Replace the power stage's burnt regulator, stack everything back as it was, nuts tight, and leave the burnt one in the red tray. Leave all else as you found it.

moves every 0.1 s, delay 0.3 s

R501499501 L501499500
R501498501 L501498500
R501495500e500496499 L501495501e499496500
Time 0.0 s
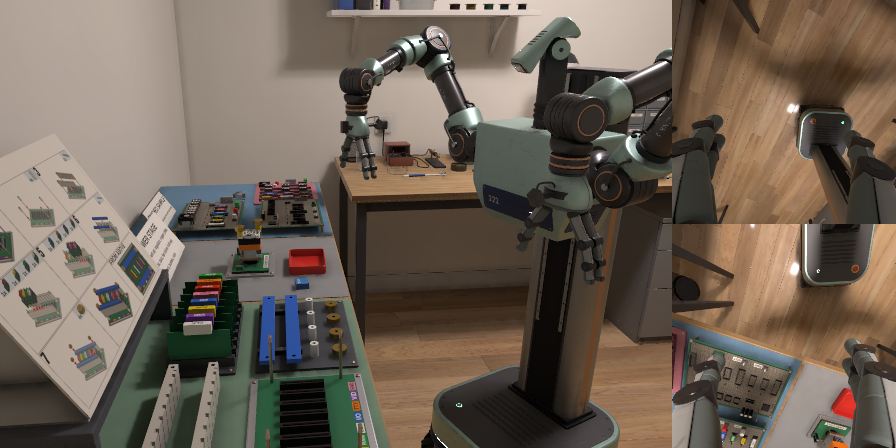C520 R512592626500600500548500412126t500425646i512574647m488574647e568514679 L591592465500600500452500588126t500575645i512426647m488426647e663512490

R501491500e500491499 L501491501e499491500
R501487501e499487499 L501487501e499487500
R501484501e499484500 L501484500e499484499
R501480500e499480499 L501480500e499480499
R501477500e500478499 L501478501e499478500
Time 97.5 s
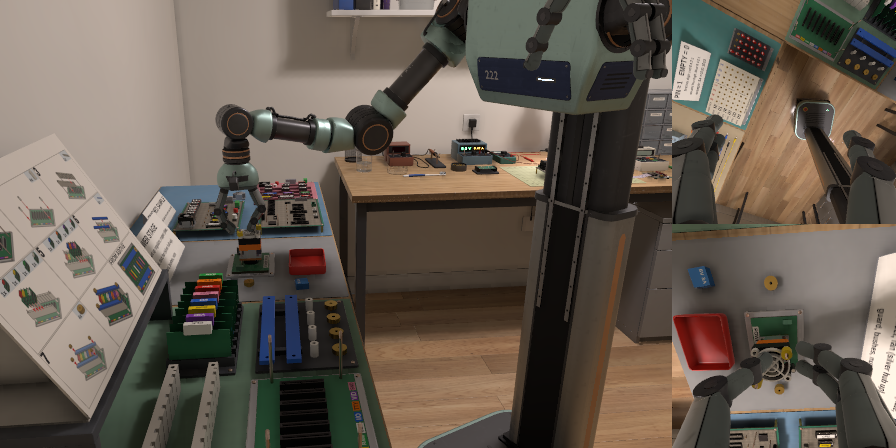C520 R444607547500600500400500490025t500479646i512521647m488520647e518557576 L566510407500600500452500588126t500575645i512426647m488426647e639429431

hold
hold
Rt500504500i500495500m500496500
Rt500505500i500494500m500495500
Rt500505500i500494500m500495500
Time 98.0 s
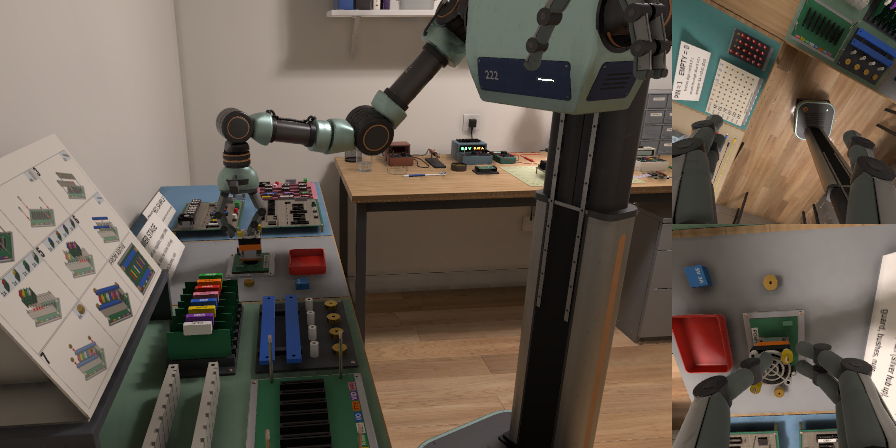C520 R444608547500600500400500490025t500479646i512521647m488520647e518557576 L566510407500600500452500588126t500575645i512426647m488426647e639429431

Rt500505500i500494500m500495500
Rt500505500i500494500m500495500
Rt500505500i500494500m500495500
Rt500505500i500494500m500495500
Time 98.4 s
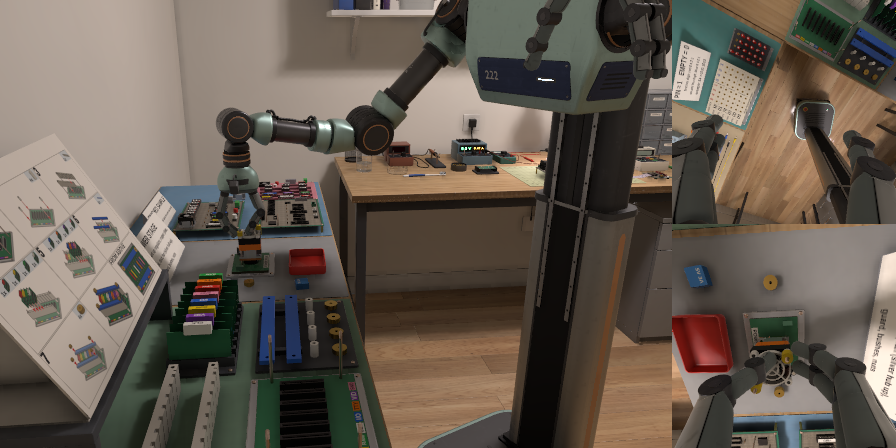C520 R444608547500600500400500490015t500484646i512515647m488516647e518557576 L566510407500600500452500588126t500575645i512426647m488426647e639429431

Rt500505500i500494500m500495500
Rt500501500i500499499m500494500
Rt500503499i500497498m500498499
Rt500504498i500496498m500498498
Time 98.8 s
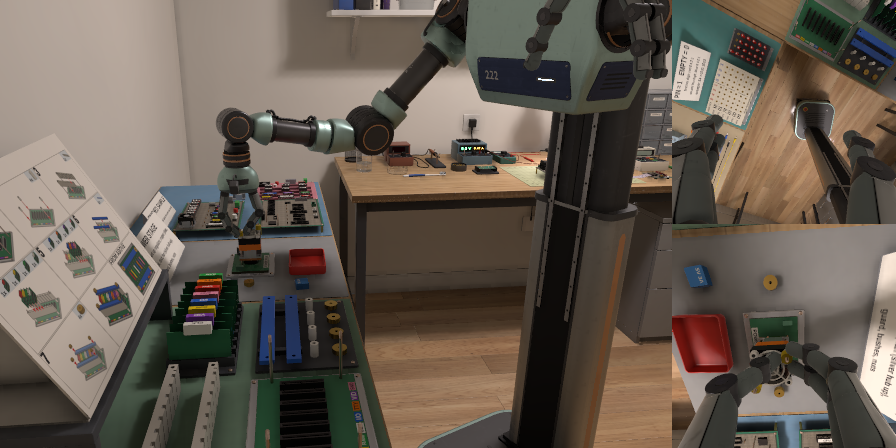C520 R444608547500600500400500490004t500489646i512510648m488511647e518557576 L566510407500600500452500588126t500575645i512426647m488426647e639429431

hold
hold
Ri500497499
hold
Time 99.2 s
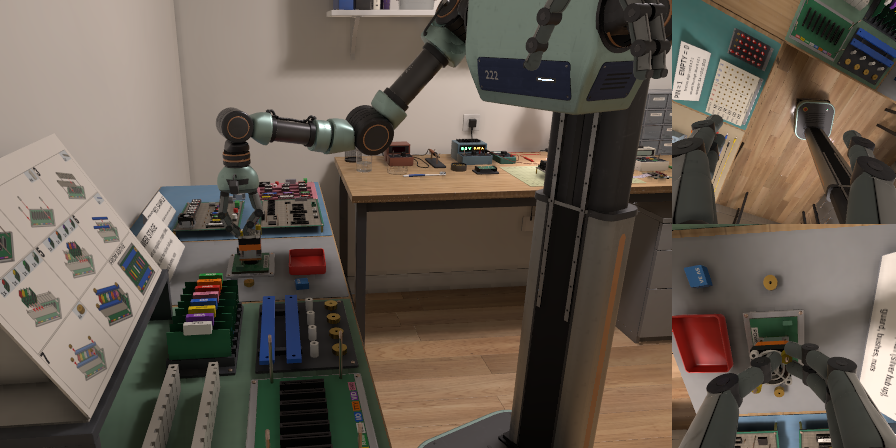C520 R444608547500600500400500490003t500489646i512509647m488510647e518557576 L566510407500600500452500588126t500575645i512426647m488426647e639429431

R501497501
R501495501
R500494501
R500494500
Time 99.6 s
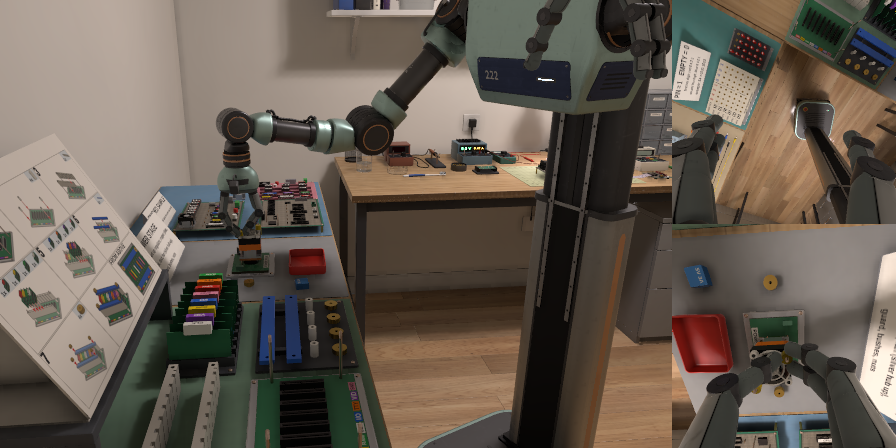C520 R444608547500600500400500490003t500489646i512508647m488510646e518557576 L566510407500600500452500588126t500575645i512426647m488426647e639429431

R501493500
R501492501
R501492501
R501492501
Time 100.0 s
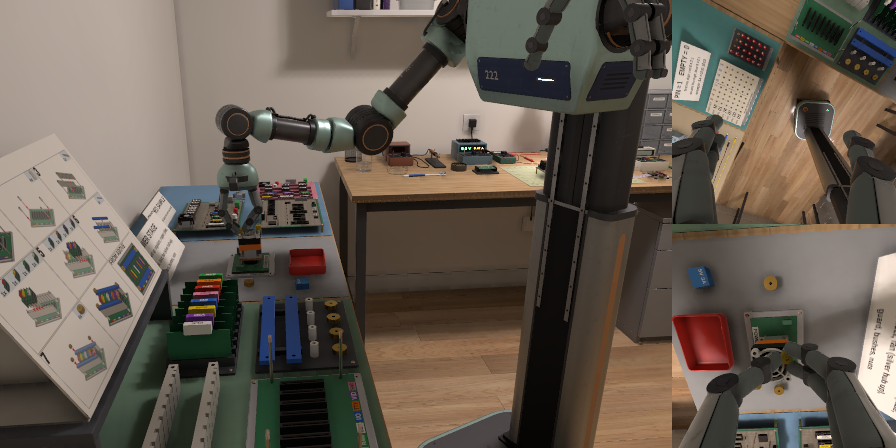C520 R444606547500600500400500490003t500489646i512508647m488510646e518557576 L566510407500600500452500588126t500575645i512426647m488426647e639429431

R502492503
R503492506
R506494513
R509497521
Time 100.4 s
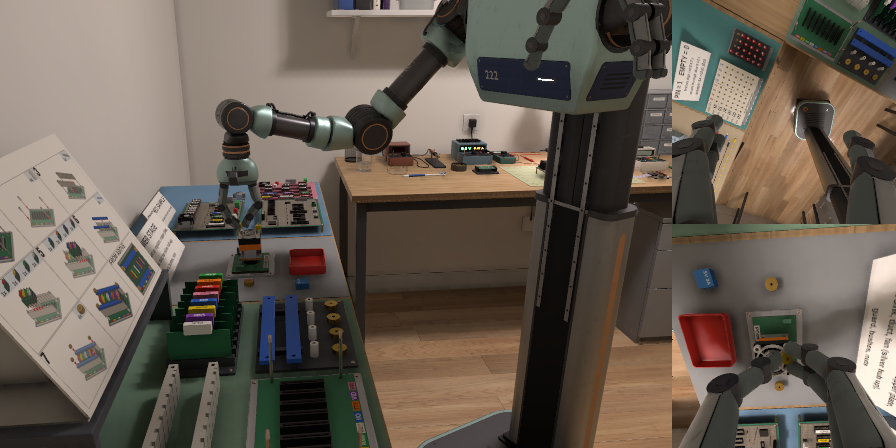C520 R444603547500600500400500490003t500490646i512508647m488510646e518557576 L566510407500600500452500588126t500575645i512426647m488426647e639429431

R511500526
R512500529
R512500529
R512500529
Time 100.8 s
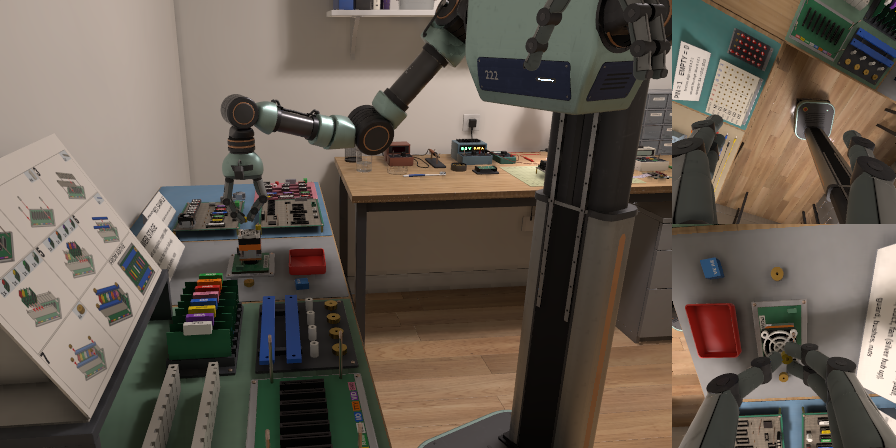C520 R447601553500600500400500490003t500490646i512508647m488510646e519558582 L566510407500600500452500588126t500575645i512426647m488426647e639429431

R513500529
R513500529
R512500528
R512500528
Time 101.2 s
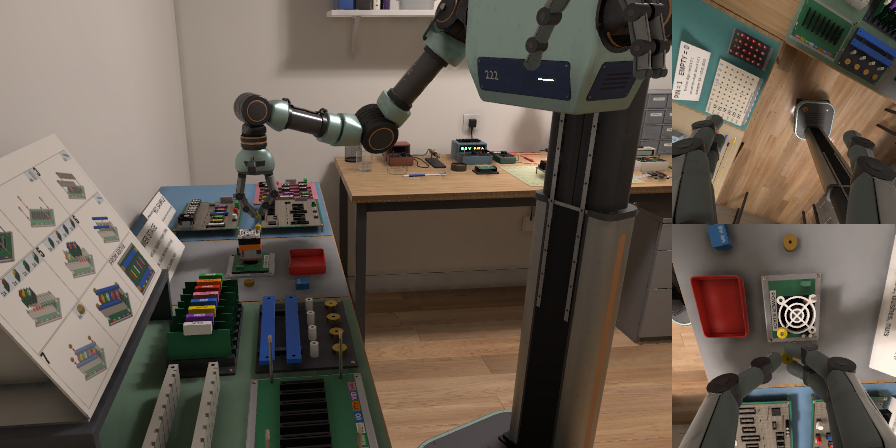C520 R452602565500600500400500490003t500490646i512508647m488510646e523559594 L566510407500600500452500588126t500575645i512426647m488426647e639429431

R513500529
R513502528
R511507524
R508514519
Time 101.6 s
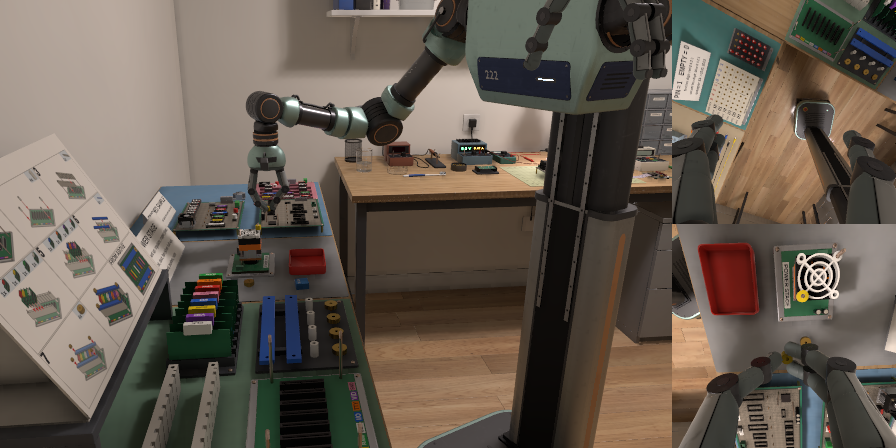C520 R458602576500600500400500490003t500490646i512508647m488510646e528557609 L566510407500600500452500588126t500575645i512426647m488426647e639429431

R505521512
R504528506
R502531501
R501531500
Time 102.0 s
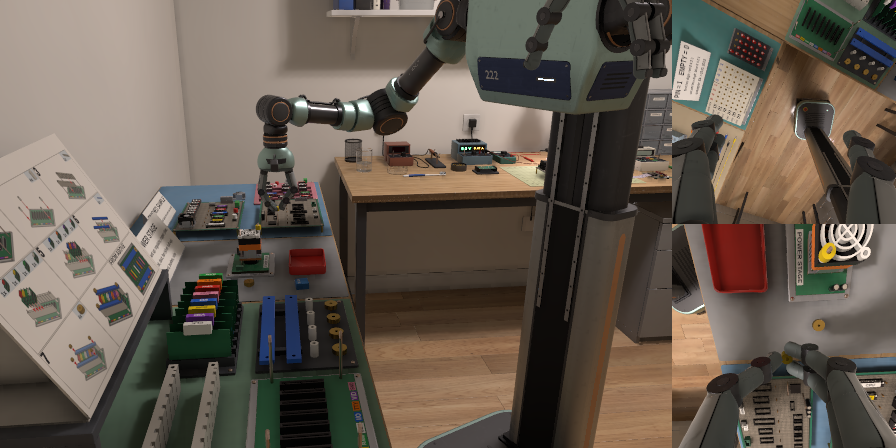C520 R462607585500600500400500490003t500490646i512508647m488510646e532553621 L566510407500600500452500588126t500575645i512426647m488426647e639429431

R501530500
R501528500
R501521501
R501514501
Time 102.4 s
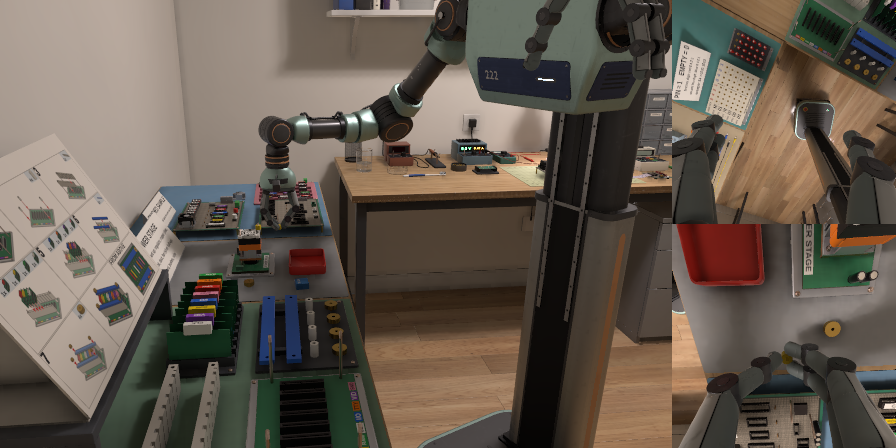C520 R462620586501600500400501490003t500490646i512508647m488510646e535557618 L566510407500600500452500588126t500575645i512426647m488426647e639429431

R501508500
R501506500
hold
hold
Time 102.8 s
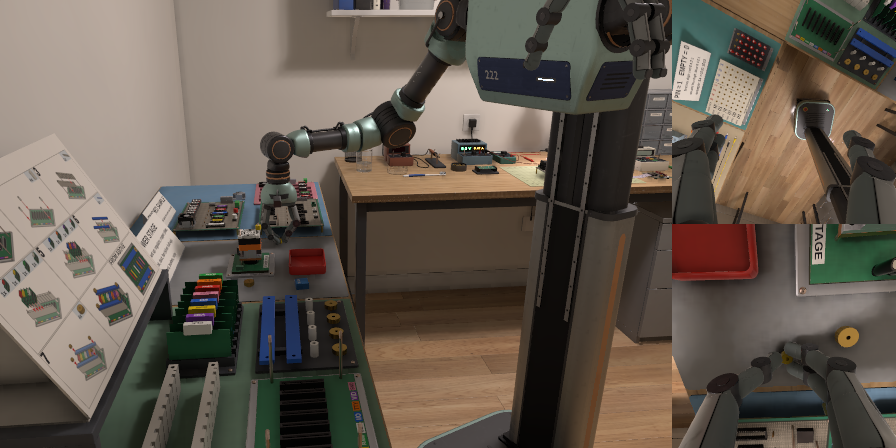C520 R462629586500600500400500490003t500490646i512508647m488510646e536560614 L566510407500600500452500588126t500575645i512426647m488426647e639429431

hold
Rt500502499i500499500m500499500
R501498500t500501500i500499500m500499500
Rt500498500i500502500m500502500
R500497500t500497500i500503500m500503500
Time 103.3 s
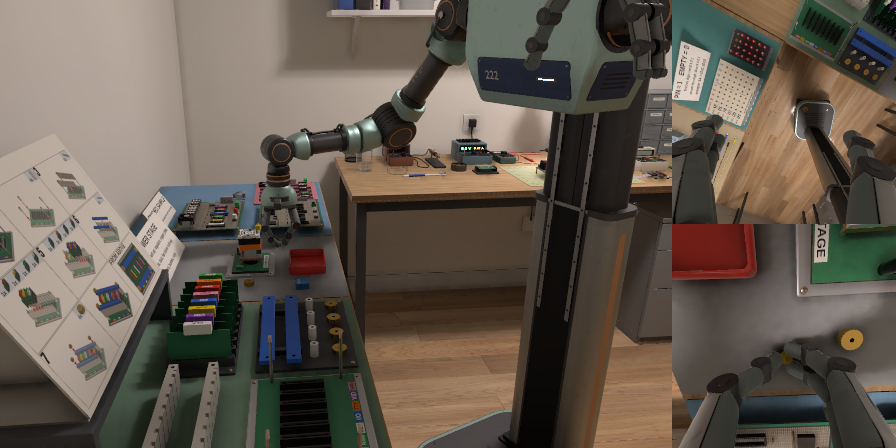C520 R462630586500600500400500490003t500490646i512508647m488510646e536561613 L566510407500600500452500588126t500575645i512426647m488426647e639429431

R500492501t500496500i500504500m500504500
R501484501t500493500i500508500m500507500
R501472501t500495500m500505500
R501461500m500503500
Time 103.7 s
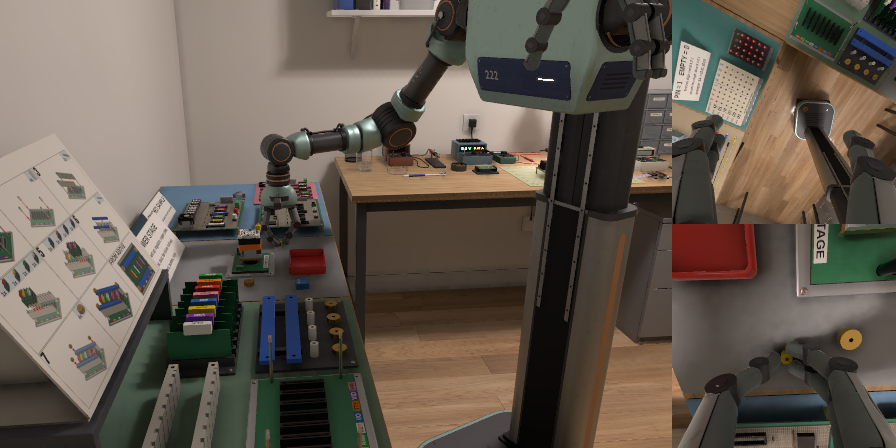C520 R462629586500600500400500490007t500487646i512511647m488512647e536561613 L566510407500600500452500588126t500575645i512426647m488426647e639429431

R500454499
R500454495
R496460483
R492472470
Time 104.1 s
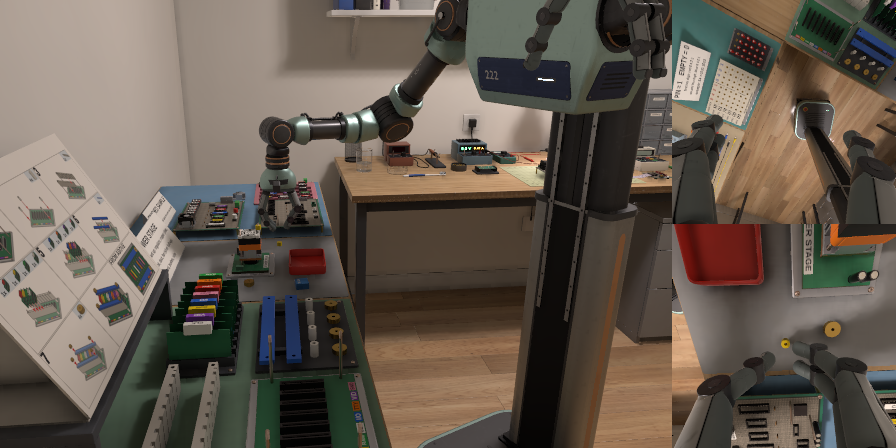C520 R462616586500600500400500490019t500482646i512517647m488517647e535557618 L566510407500600500452500588126t500575645i512426647m488426647e639429431

R489485459
R488494453
R489499456
R491500461
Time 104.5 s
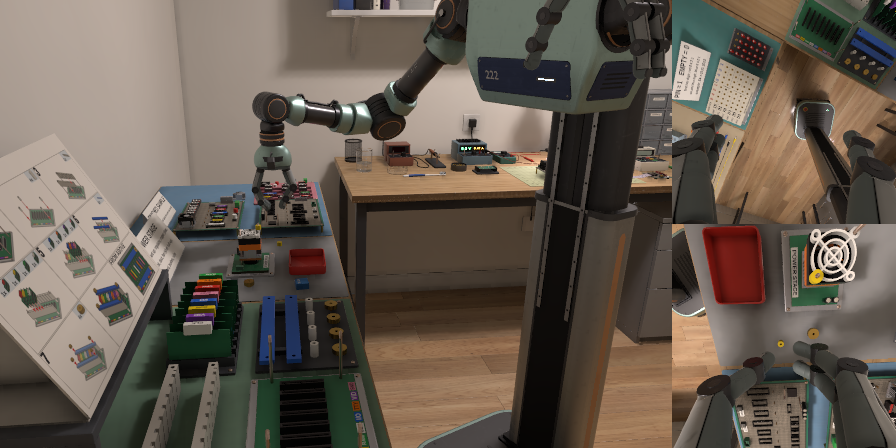C520 R459602577500600500400500490019t500482646i512518647m488517647e530555616 L566510407500600500452500588126t500575645i512426647m488426647e639429431

R494506475
R498512487
R500513497
R500511500
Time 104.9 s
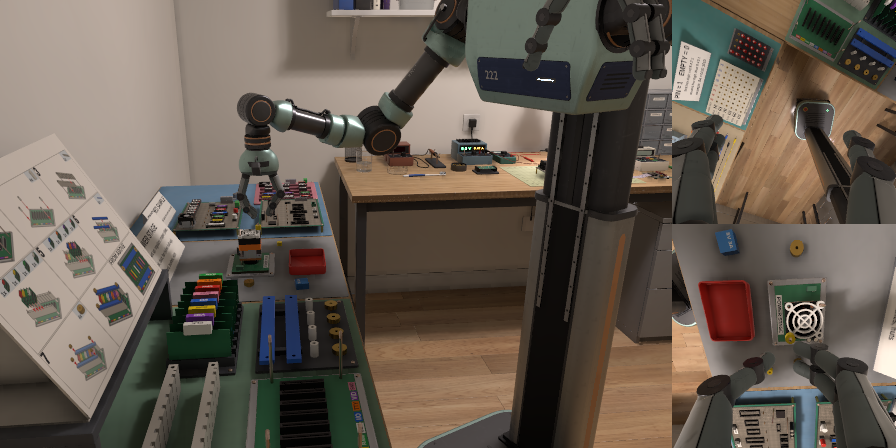C520 R454602560501600500400501490019t500482646i512518647m488517647e525561594 L566510407500600500452500588126t500575645i512426647m488426647e639429431

R500508501
R501505500
hold
hold
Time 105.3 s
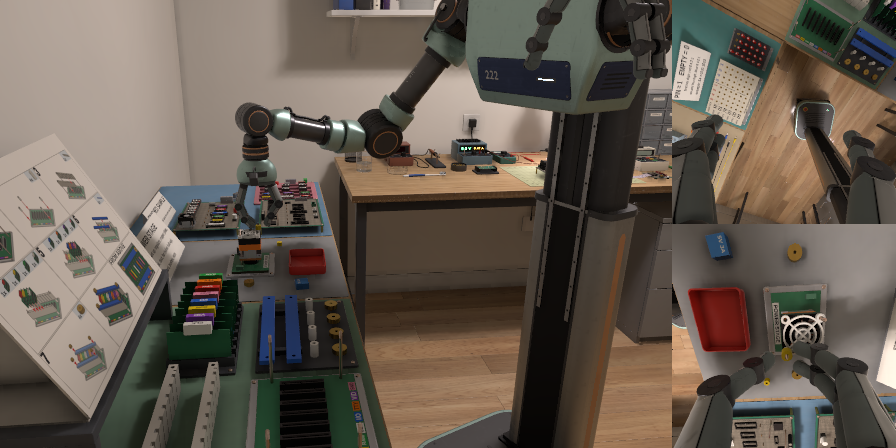C520 R453607558500600500400500490019t500482646i512518647m488517647e525562589 L566510407500600500452500588126t500575645i512426647m488426647e639429431

hold
Ri500500499
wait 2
Rt500506500i500496500m500495500
hold
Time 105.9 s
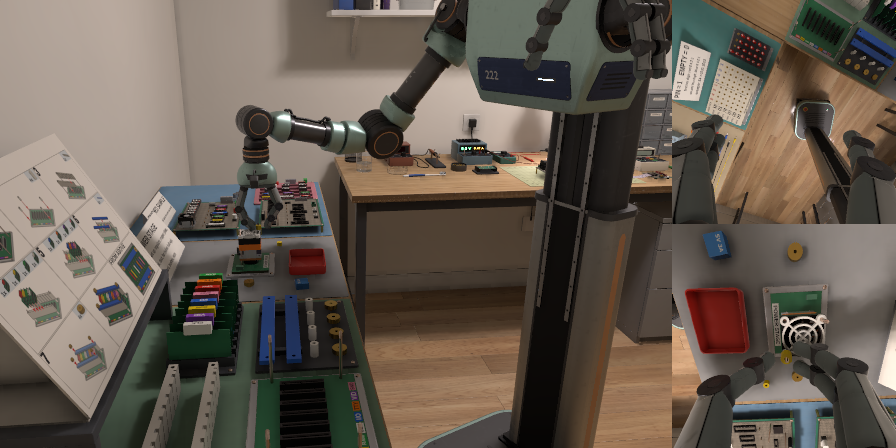C520 R453608558500600500400500490019t500482646i512518647m488517647e525562589 L566510407500600500452500588126t500575645i512426647m488426647e639429431

Rt500506500m500495500
Rt500506500i500496501m500495500
Rt500506500i500496500m500495500
Rt500506500i500495500m500495500
Rt500500499i500494500m500499500
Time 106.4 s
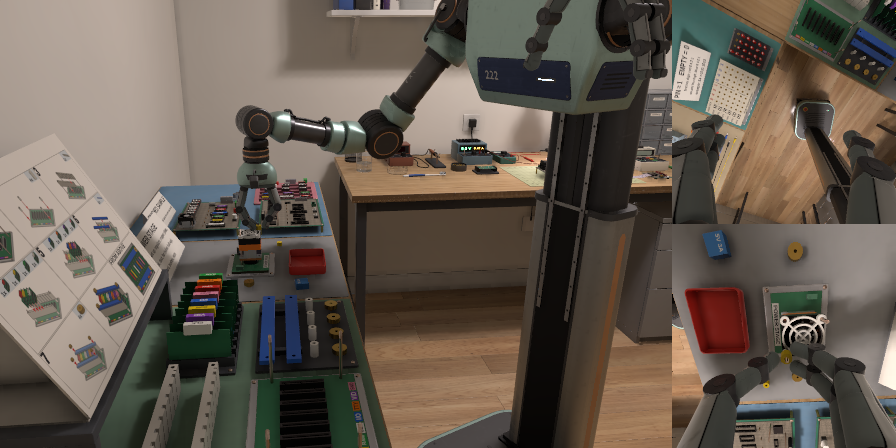C520 R453608558500600500400500490009t500487646i512514646m488513647e525562589 L566510407500600500452500588126t500575645i512426647m488426647e639429431

Rt500503499i500499500m500498499
Rt500506497i500498499m500496498
hold
hold
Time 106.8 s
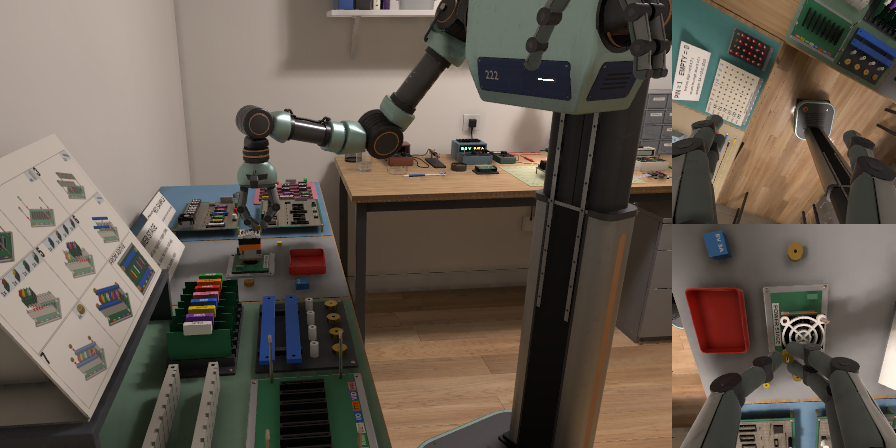C520 R453608558500600500400500490003t500490647i512511647m488510648e525562589 L566510407500600500452500588126t500575645i512426647m488426647e639429431

hold
hold
hold
R500498501
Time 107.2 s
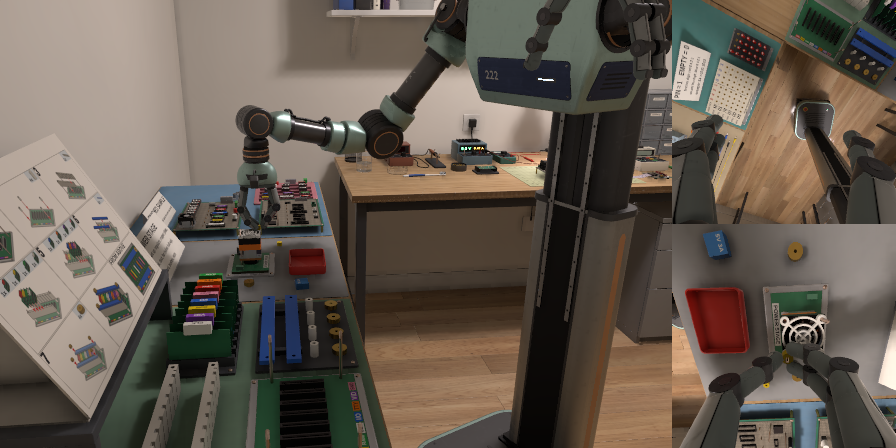C520 R453608558500600500400500490003t500491646i512510647m488510647e525562589 L566510407500600500452500588126t500575645i512426647m488426647e639429431

R500496501
R500494501
R500493501
R500493501
R500493501
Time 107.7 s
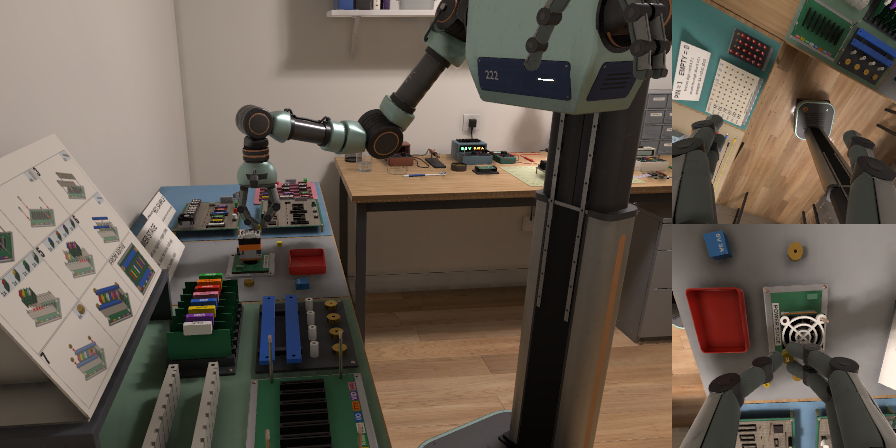C520 R453608558500600500400500490003t500491646i512510647m488510647e525562589 L566510407500600500452500588126t500575645i512426647m488426647e639429431

R501493501
R501493501
R501493502
R502491503
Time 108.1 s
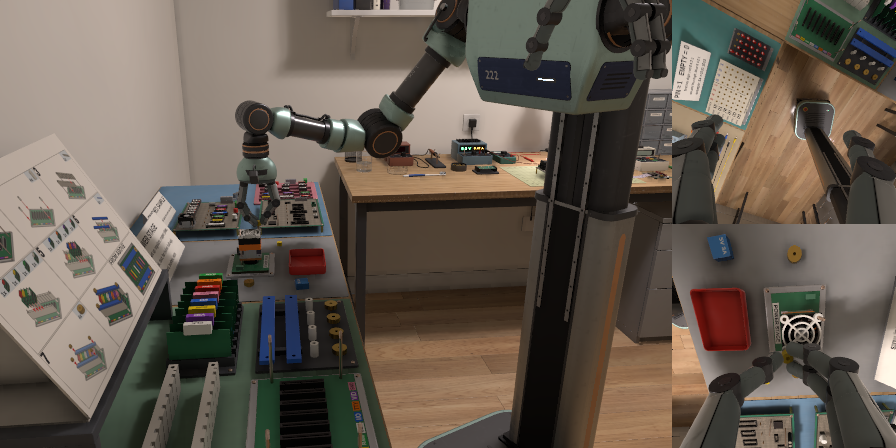C520 R453605558500600500400500490002t500491646i512510647m488510647e525561590 L566510407500600500452500588126t500575645i512426647m488426647e639429431

R505493508
R508496515
R511499522t500504499i500497499
R512500526
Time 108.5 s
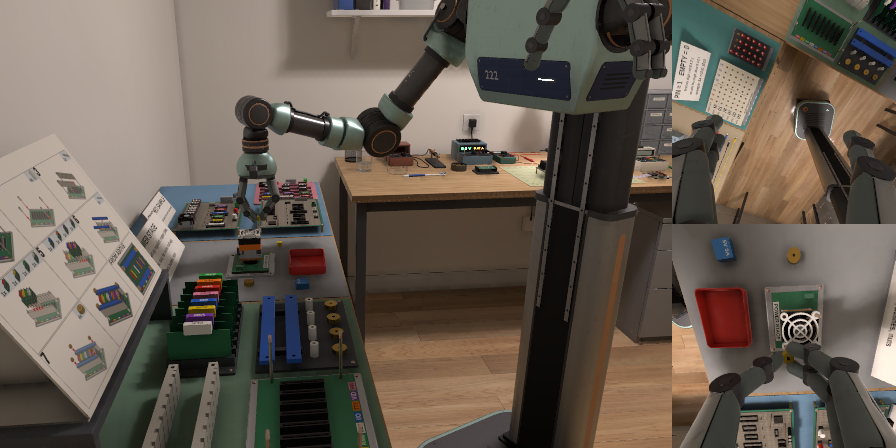C520 R453602558500600500400500490002t500491646i512511647m488510647e524561591 L566510407500600500452500588126t500575645i512426647m488426647e639429431

R513502528
R513503528
R511506524
R509512518
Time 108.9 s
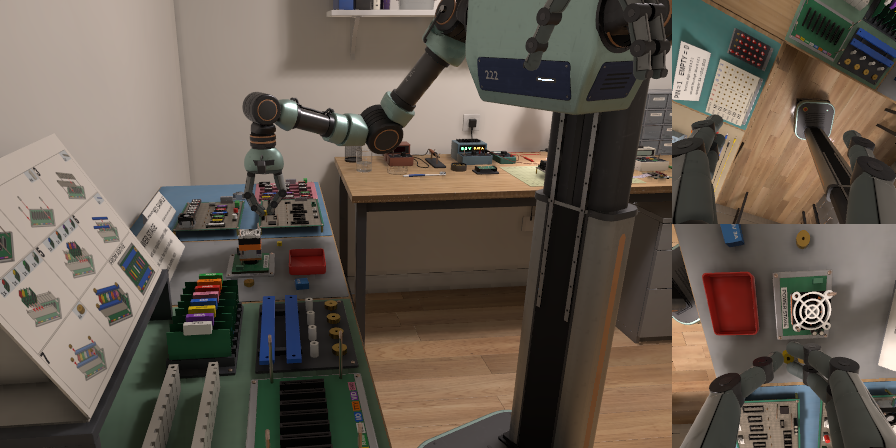C520 R457602566500600500400500490002t500491646i512511647m488510647e527560601 L566510407500600500452500588126t500575645i512426647m488426647e639429431

R507519512
R504526507
R502530503
R501531501
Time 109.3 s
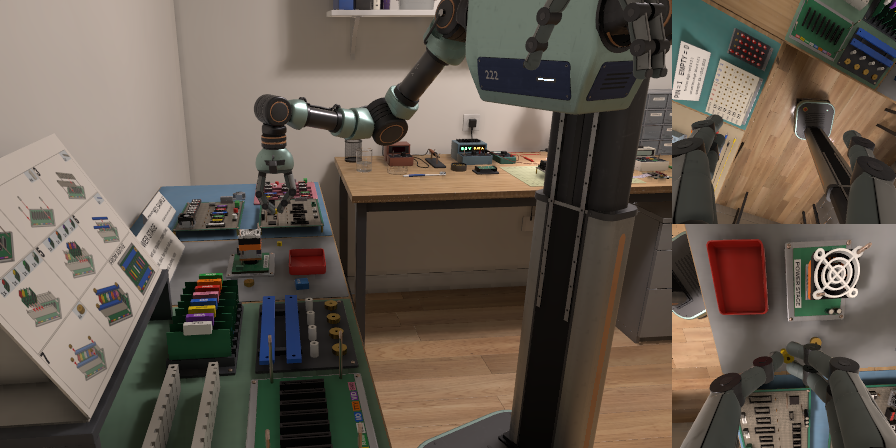C520 R462605576500600500400500490002t500491646i512511647m488510647e532558613 L566510407500600500452500588126t500575645i512426647m488426647e639429431

R501529500
R501528500
R501524500
R501517500
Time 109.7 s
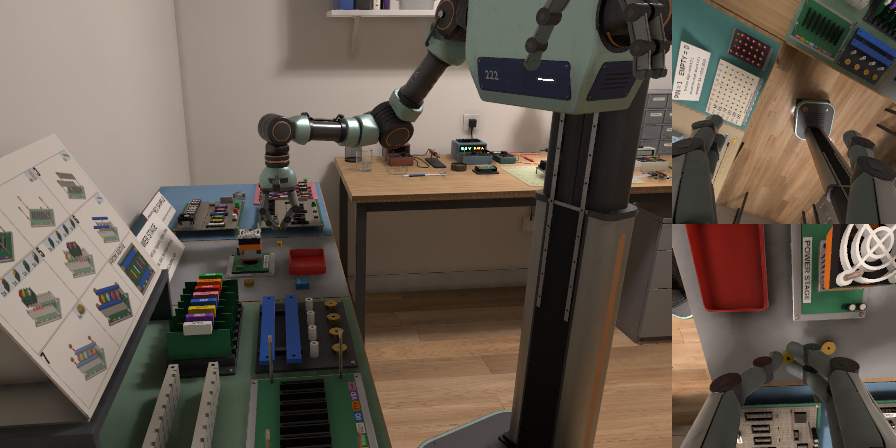C520 R463617578500600500400500490002t500491646i512511647m488510647e535561612 L566510407500600500452500588126t500575645i512426647m488426647e639429431

R501511500
R501507500
R501504500
hold
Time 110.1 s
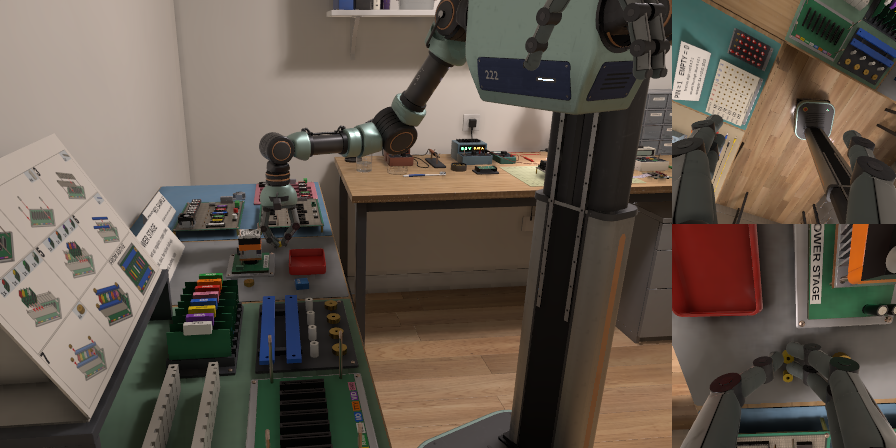C520 R463627578500600500400500490002t500491646i512511647m488510647e536563608 L566510407500600500452500588126t500575645i512426647m488426647e639429431

hold
hold
R500499501t500503499m500497499
Rt500501500i500499500m500499500
